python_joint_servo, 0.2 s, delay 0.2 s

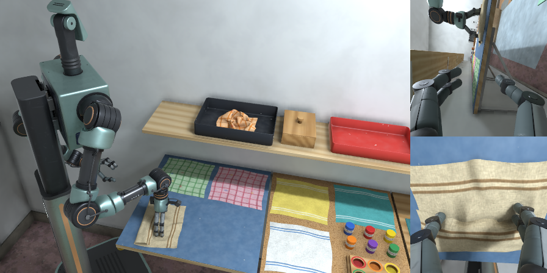R joints -33 16 124 14 -91 136, 240 -284 795, 0 0 -100, -60 -80 0, 122, tips 0 -70 145, 12 69 146, -12 69 147. L joints -48 9 86 125 -66 -139, 161 104 809, 57 -82 -8, -14 0 -99, 61, tips 0 39 146, 12 -38 147, -12 -38 146. Torso joints 781. Base. Camera -187 -1289 1975, 44 70 -56, 85 -52 2
right.servo_j([-0.575, 0.286, 2.173, 0.239, -1.580, 2.376])
right.gripper.move(0.122)
right.move_thumb(0.000, -0.070, 0.145)
right.move_index(0.012, 0.069, 0.146)
right.move_middle(-0.012, 0.069, 0.147)
left.servo_j([-0.832, 0.153, 1.496, 2.178, -1.149, -2.428])
left.gripper.move(0.061)
left.move_thumb(0.000, 0.039, 0.146)
left.move_index(0.012, -0.038, 0.147)
left.move_middle(-0.012, -0.038, 0.146)
torso.move(0.781)
base.move(0.000, 0.000, 0.000)

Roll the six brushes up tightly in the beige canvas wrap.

right.servo_j([-0.556, 0.305, 2.157, 0.258, -1.581, 2.195])
right.gripper.move(0.123)
right.move_thumb(0.000, -0.071, 0.145)
right.move_index(0.012, 0.069, 0.147)
left.servo_j([-0.832, 0.153, 1.497, 2.178, -1.149, -2.427])
left.move_thumb(0.000, 0.040, 0.146)
left.move_middle(-0.012, -0.038, 0.147)
